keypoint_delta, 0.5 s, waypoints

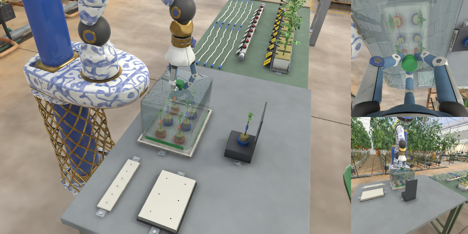R 25 528 786, -1 100 -1, 55 0 -84, 23, tips 0 -20 146, 17 10 146, -17 10 146. Base. Camera 719, 2 65 76, 100 -3 0

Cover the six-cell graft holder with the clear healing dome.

R497506502511500489495500513t500510495i485491492m515492492 B500500500
